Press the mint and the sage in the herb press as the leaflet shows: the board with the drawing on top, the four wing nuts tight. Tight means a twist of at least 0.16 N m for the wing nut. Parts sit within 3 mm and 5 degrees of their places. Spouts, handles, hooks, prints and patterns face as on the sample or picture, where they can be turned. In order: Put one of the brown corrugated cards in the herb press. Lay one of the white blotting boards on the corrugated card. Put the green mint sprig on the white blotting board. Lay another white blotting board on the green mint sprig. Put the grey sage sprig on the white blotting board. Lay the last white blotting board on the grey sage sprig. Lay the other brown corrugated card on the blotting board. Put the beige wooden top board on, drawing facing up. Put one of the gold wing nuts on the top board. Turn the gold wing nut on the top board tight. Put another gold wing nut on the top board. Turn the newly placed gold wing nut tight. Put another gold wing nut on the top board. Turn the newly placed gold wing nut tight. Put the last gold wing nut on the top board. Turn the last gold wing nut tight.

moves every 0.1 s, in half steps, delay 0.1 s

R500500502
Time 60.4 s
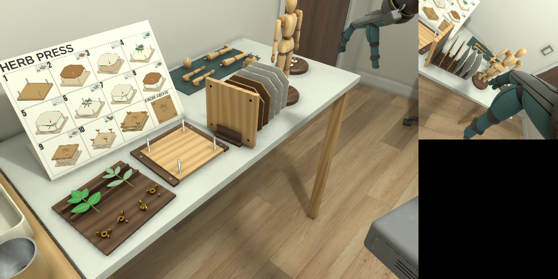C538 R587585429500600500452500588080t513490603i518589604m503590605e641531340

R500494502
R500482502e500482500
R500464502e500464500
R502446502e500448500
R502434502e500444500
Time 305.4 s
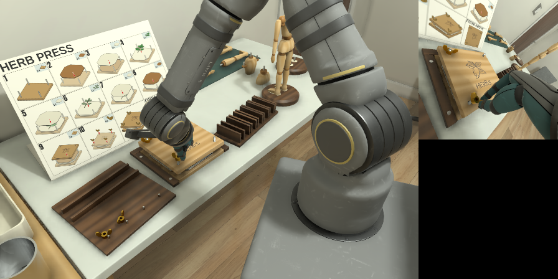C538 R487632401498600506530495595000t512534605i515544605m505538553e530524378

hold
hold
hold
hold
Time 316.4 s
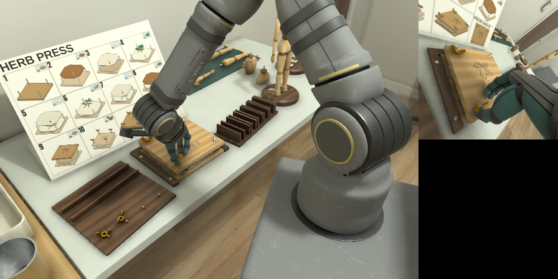C538 R483634405501600500530500595030t509518604i518560605m503561605e528528382

R523478534
R524462496t505506500
R530472476t502508499
R539502485t500508499e519486494
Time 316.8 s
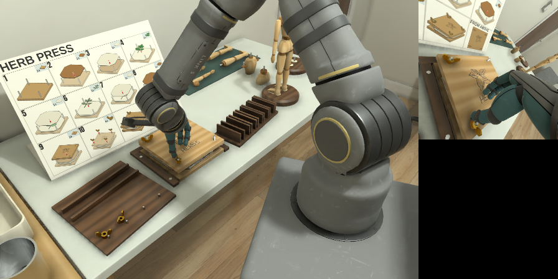C538 R484632410500600500530500595035t515513605i518560605m503561605e530526382

R535528489t498503500
R518534477t498500500
R485522465
R455504466t499499500
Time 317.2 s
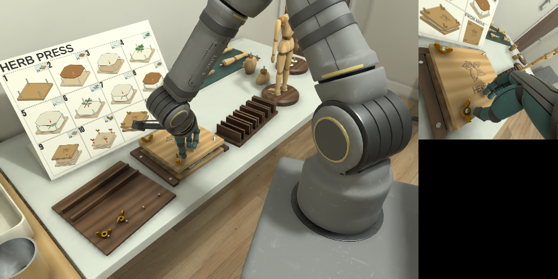C538 R489634407500600500530500595029t514519605i518560605m503561605e532525381

R444498495
R453502534
R477500554t502497500
R507490557t505498500
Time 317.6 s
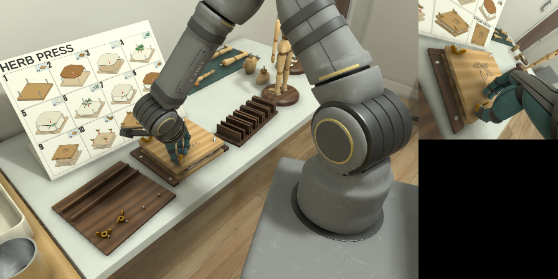C538 R483635405500600500530500595029t509518604i518560605m503561605e528528382

R523476532t506503500
R527462494t505506500
R530474476t502508499
R539504485t499508499
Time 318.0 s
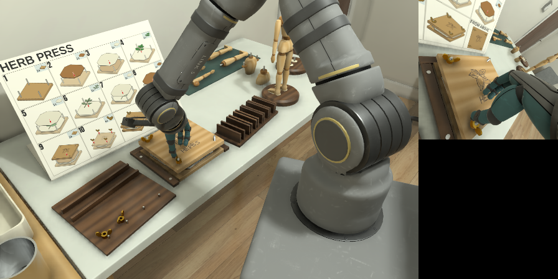C538 R484632410500600500530501595035t516513605i518560605m503561605e531526382

R535528491t498503500
R516534477t498500500
R485520465t498499500
R454504468t499499500
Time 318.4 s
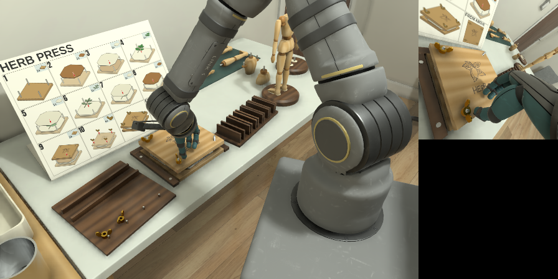C538 R489634407500600500530500595029t514519604i518560605m503561605e532525381

R444498495
R453502534t501497501e486526523
R479500554
R507490557t505498501
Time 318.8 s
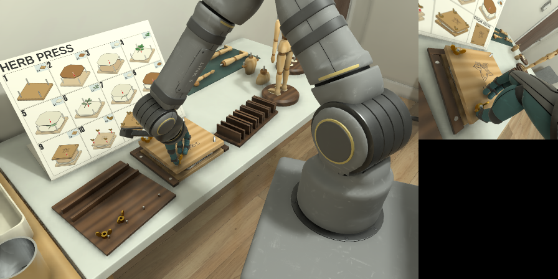C538 R483635405500600500530500595030t509518604i518560605m503561605e528528382

R523476532t506504500
R525462494t505506499
R530474476t502509499
R539506485t499508499
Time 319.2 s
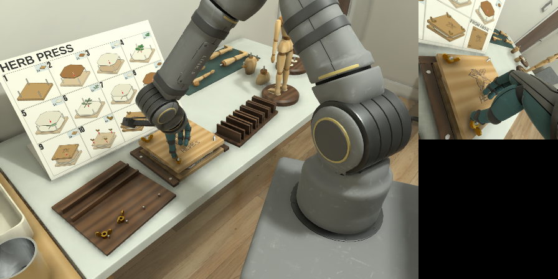C538 R484632410500600500530501595035t516513605i518560605m503561605e531526382

R535530489t498502500
R514534475t498500500
R483520464t498499500
R453502468
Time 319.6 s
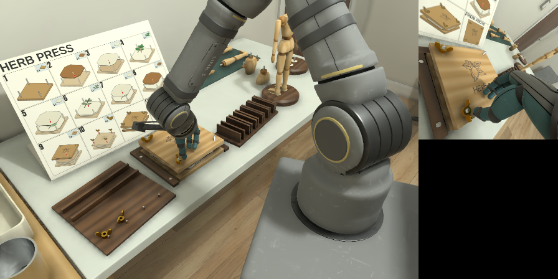C538 R489634407500600500530500595029t514519604i518560605m503561605e532525381

R444498497
R455502536t501497500
R481498557
R509486555t505499501
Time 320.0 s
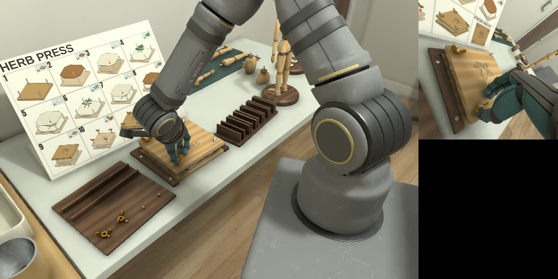C538 R483635405500600500530500595030t509518604i518560605m503561605e527528382

R526474530t506504501
R524472496t505506500
R518476477t502509499
Rt499508499e511488491
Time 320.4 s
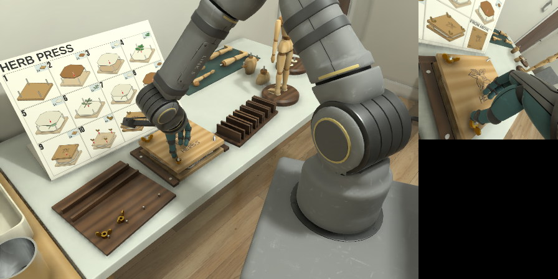C538 R484632410500600500530500595035t516513605i518560605m503561605e530526382

Rt498503500
Rt498500500
Rt498499500
R500500500
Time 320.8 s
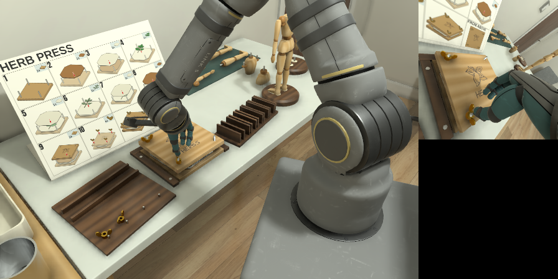C538 R485631408500600500530500595029t514519605i518560605m503561605e532525381

R502502500500496500500t499499500
R514508501500482500500
R526516498500466500500
R517524487500454500500
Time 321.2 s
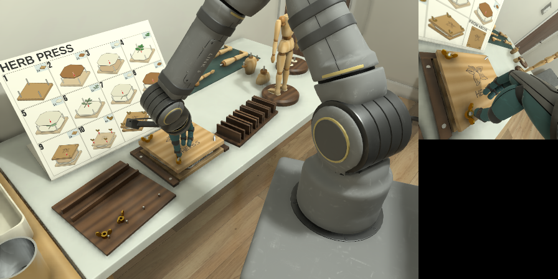C538 R486631408500600500525500597030t513518605i518560605m503561605e532524381

R496528476500448500500
R464520473500446498500
R444508479500446500500
R440492499500446500500
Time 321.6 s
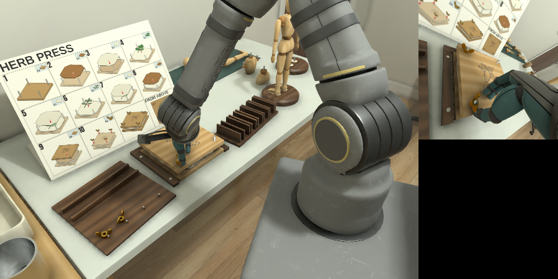C538 R485635404500600500497500600029t511519604i518560605m503561605e533523380

R450482518500446500500t502499500
R481470512500446500500t504499500
R508462495500446500500t505502500
R526466480500446500500t504505500e554458458
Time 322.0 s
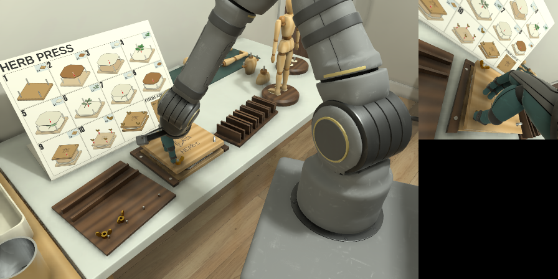C538 R479632405500600500467500594033t512514605i518560605m503561605e534522379

R528478474500450500500t501503500
R520490482500464500500t499501500
hold
R504498496
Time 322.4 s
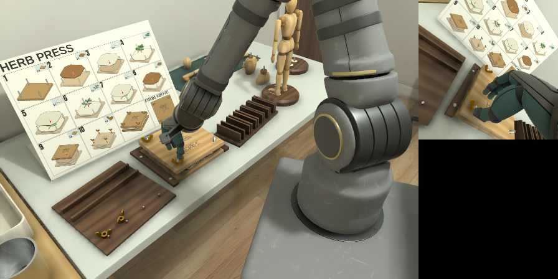C538 R482629402500600501444500583030t514518605i518560605m503561605e542517373

hold
hold
hold
R500502502500506500500t500505500i500495500m500495500
R498502502500514500500
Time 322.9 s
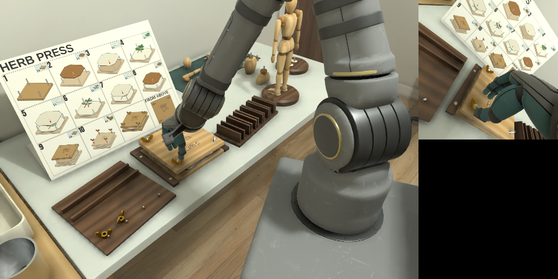C538 R483628401500600500442500582029t513518605i518560605m503561605e542516372

R498504502500524500500t500505500i500495500m500495500
R498506502500534500500t500505500i500495500m500495500
R498508502498540500500t500502499i500498499m500499499
R498508502498542500500t501514496i500490497m500495498
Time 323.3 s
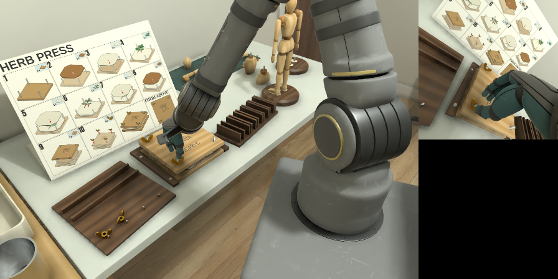C538 R483629402500600500452500588018t513524605i517554605m503555605e541517373

R498508502500544500500t500503499i500498499m500499499
R498508500500542500500t501512496i500492498m500495499
R498512500500536500500t502517493i499489496m500493498
R500516500500530500500t502519492i499487495
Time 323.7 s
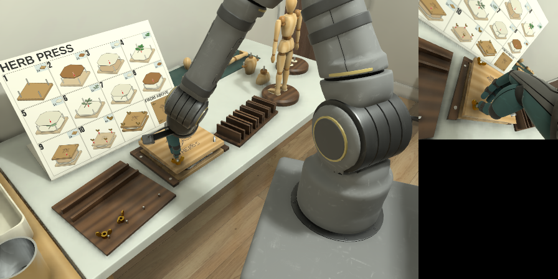C538 R482630402500600500474500597005t514532602i518548604m503552604e537519375

R500522502t499490503i500506502m500503501
R500524502500512500500t499488504i501506502m500505502
R500518502500520500500t500488504i501506502m500505503
R500510502500532500500
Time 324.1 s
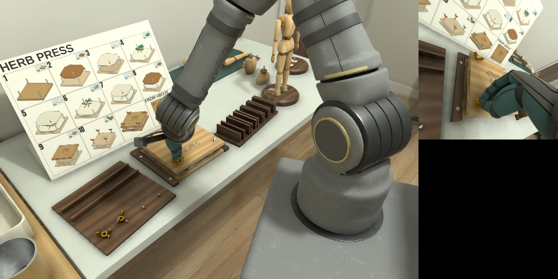C538 R482634402500600500487500599004t513533603i517549604m503550604e533522378

R500504502500544500500
R498500502500548500500e481522516
R500500502500550498500
R500500502500550498500
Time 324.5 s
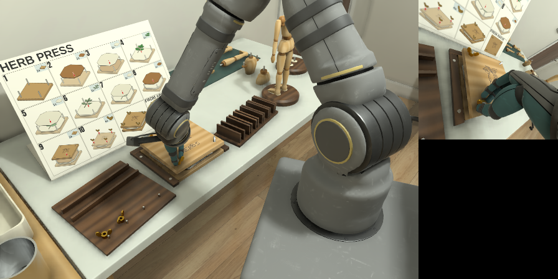C538 R482635402500600500508500600013t513527605i518552605m503552606e530525380

R500500502500552500500
R500500502500552500500
R500498502500552500500
R500498502500550500500t500501500
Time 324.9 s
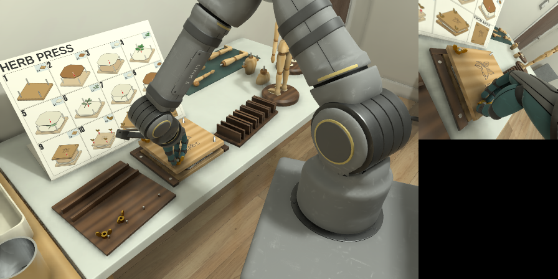C538 R482635402500600500536500593013t513526605i518552605m503552606e526529382

R502500502500550500500m500499499
R502500502500550500500
R502500502500552500500t502503499
R502500502500552500500t503503499m500497499
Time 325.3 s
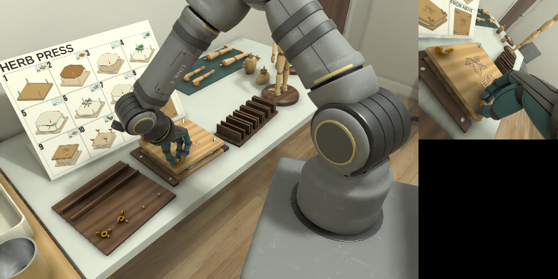C538 R482635403500600500561500579015t511525605i518552605m503554606e523532384

R502500500500552500500t504504499
R502500500498552500500
R502500500498552500500t506505499m500496498
R502500500500552500500t507506499
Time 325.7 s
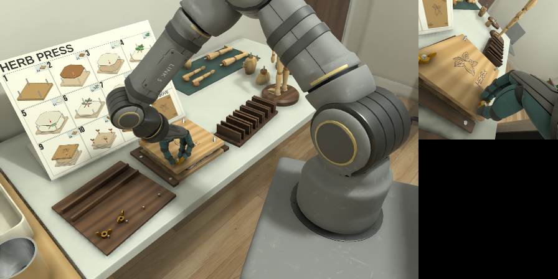C538 R483635403500600500581500559016t509524605i518552605m504554606e521535385

R502500500500552498500m499495498
R502500500500550498500t509507499m499494498
R502500500500542500500m499493498
R500498500500532500500t510508499
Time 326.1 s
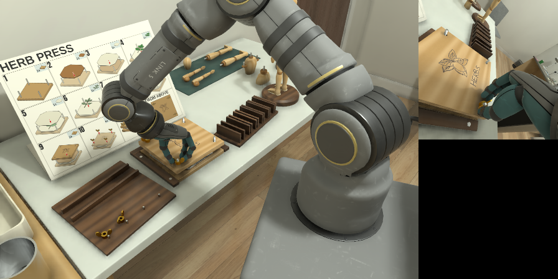C538 R483635403500600500594500534016t508524604i518552605m504555606e520539387

R500500500500524500500t512508499m499492498
R500500498500520500500t513509498m499491497
R500500500500494500500t515510498
Rt516510498m498490496
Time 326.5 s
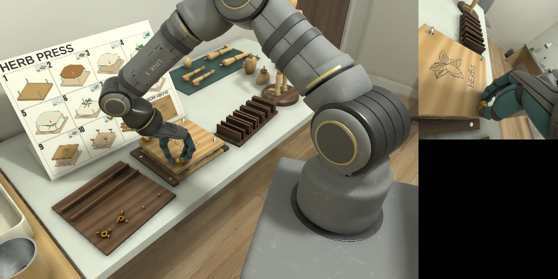C538 R483635403500600500598500519017t506524604i518552605m505555606e519540388

Rt517511498m498490496
Rt518511497m498489496
Rt518512497
R500500500500500500500t519507497i500505500m498494496
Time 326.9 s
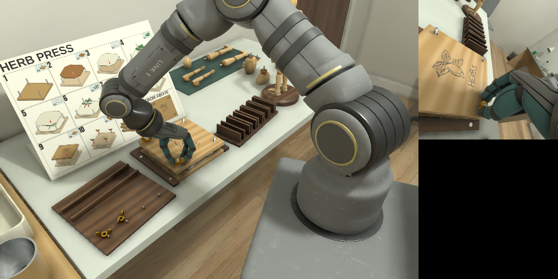C538 R483635403500600500597500525016t508524605i518552605m505555606e519540388

R500500500500498500500t520507497m498494496
R500498498500490500500t521507497
R500498498500480500500t521507497i500501500m498494497
R500498498500470500500t522507497m498495497
